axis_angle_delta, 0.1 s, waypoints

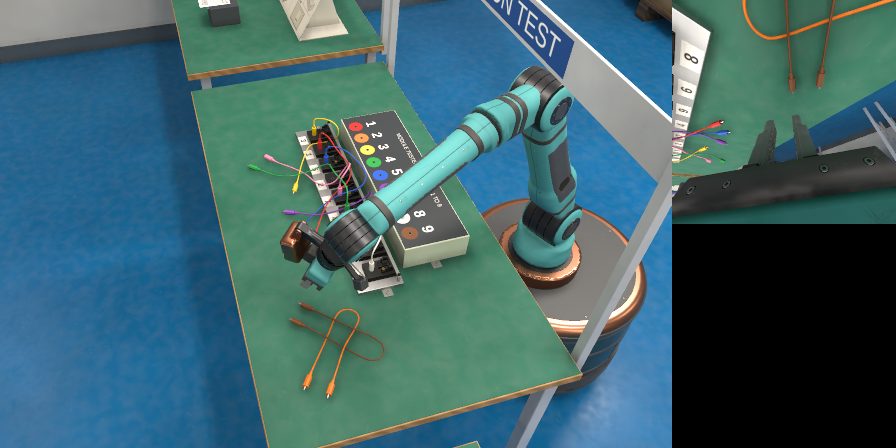R 842 320 895, 35 -31 -88, 55 83 -7, 24. Base. Camera 925 1175 1962, -11 -68 -72, -99 17 0

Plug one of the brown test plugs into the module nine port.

position: -0.1 2.1 -1.8; rotation: 0.03 -0.90 -0.43 6.9
base: 0.0 0.1 0.1
